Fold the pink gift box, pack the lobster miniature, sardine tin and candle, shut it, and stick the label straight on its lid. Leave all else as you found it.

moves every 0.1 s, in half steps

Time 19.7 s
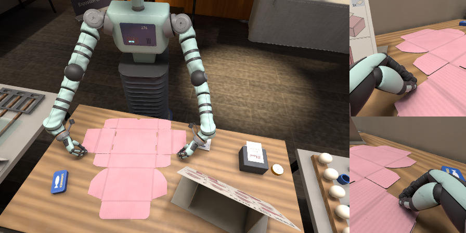C552 R384724366564576505516492402000t512535604i518542606m504542604e372658446 L510724361437577511525507596000t512466604i518458605m504461604e537664444

B480551449
B483544456
R498506504 B487533466
Rt500503499 L492502503 B492519480
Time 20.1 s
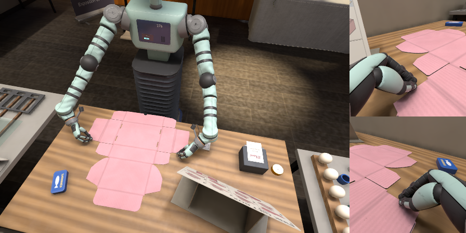C552 R386724383564577496503492400000t512535604i518541605m504542604e383658464 L509724361438576519538508592000t512466604i518458605m504461603e546664439

hold
hold
hold
Rt501506498m500500501
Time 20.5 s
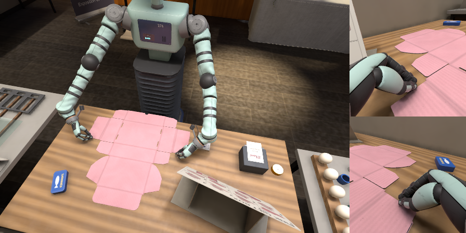C552 R385724384565576495502493400000t513534604i518541605m504539603e384658465 L508724361439577520539507592000t512466604i518459605m504462603e547664439

Rt500509497i499496498m500500501
Rt500510497i499495498
Rt501511496i499494497m500499500
Rt501512496i499492497
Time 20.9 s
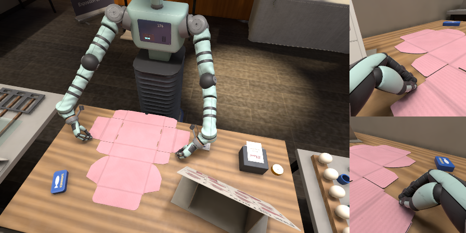C552 R385724384564576496502493400000t512536604i518541605m504539603e384658465 L508724361439576520539507592000t512466604i518459605m504462603e547664439

Rt502512496
Rt502513495i498491496m500498500
R497498505500500500500t501505498i498496498m500501501e490520520 L501498507
R502498523t500501500i499499500m499502502e471562570 L504498522
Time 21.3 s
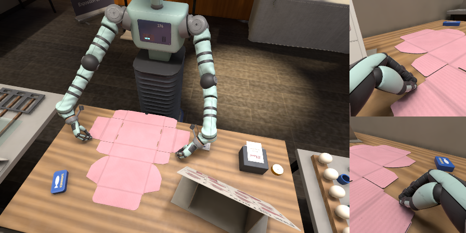C552 R385724385564576496502493400000t512536604i518542605m504540604e383660466 L508724362439576520539507592000t512466604i518459605m504460604e548665440

R508500542t500502498i500498499e462576595 L507500539
R511500557t500503499i500496499m500500501e468558589 L507500551
R514502561 L506502557i499504498
R513502558m500499500 L509502556
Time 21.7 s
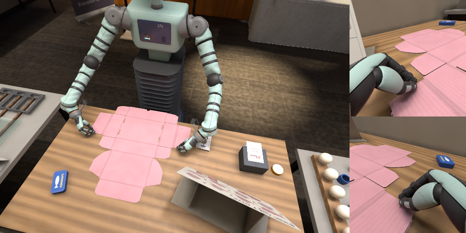C552 R387724395564577495502492400000t512535604i518542605m504541605e376673486 L510724372439577520539507592000t512466604i518459605m504459605e560672450

R511502557m500499500 L509502556
R511504557 L507502556i500503499
R513504558 L507504556
R512504560 L506504557
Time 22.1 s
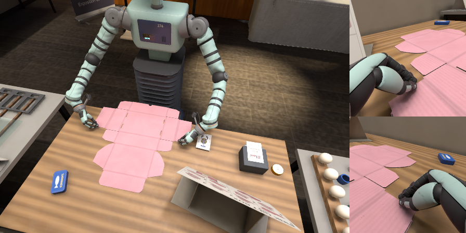C552 R389724407564577495501492400000t512535604i518541605m504541604e372677500 L512724383439577520539508592000t512466604i518459605m504459605e569674461

R513504558 L507504556
R508504540 L504504540
R506504519 L502504519
hold
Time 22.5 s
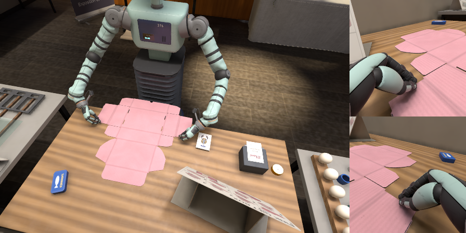C552 R390724413564577495501492400000t512535604i518541605m504541604e370679508 L513724389439577520539508592000t512466604i518459605m504459605e574675467

Rt500503498
Ri500498499
hold
R504502506 L500502504
